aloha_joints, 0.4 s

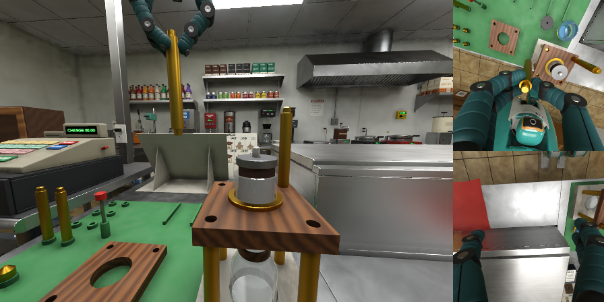R joints 104 89 -62 107 116 -109 -43, 377 -321 359, -1 0 -100, 0 100 0, 126, tips 0 -75 146, 12 74 147, -12 74 147. L joints 124 54 -75 91 -60 103 -8, 415 95 395, 0 0 -100, 25 -97 0, 5, tips 0 11 144, 12 -12 145, -12 -11 146. Torso joints 480. Base. Head 5 7. Camera 200 8 276, 99 8 -13, 8 -100 0
[2.157, 0.946, -1.307, 1.585, -1.043, 1.798, -0.132, 0.04, 0.000, 0.011, 0.144, 0.012, -0.012, 0.145, -0.012, -0.011, 0.146, 1.807, 1.547, -1.083, 1.859, 2.023, -1.901, -0.747, 1.00, 0.000, -0.075, 0.146, 0.012, 0.074, 0.147, -0.012, 0.074, 0.147, 0.480, 0.000, 0.000, 0.000, 0.083, 0.130]

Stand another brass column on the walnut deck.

[2.223, 0.737, -1.287, 1.557, -1.005, 1.741, 0.061, 0.00, 0.000, -0.012, 0.131, 0.012, 0.006, 0.137, -0.012, 0.007, 0.137, 1.809, 1.548, -1.082, 1.860, 2.024, -1.901, -0.747, 1.00, 0.000, -0.075, 0.146, 0.012, 0.074, 0.147, -0.012, 0.074, 0.147, 0.480, 0.000, 0.000, 0.000, 0.083, 0.130]
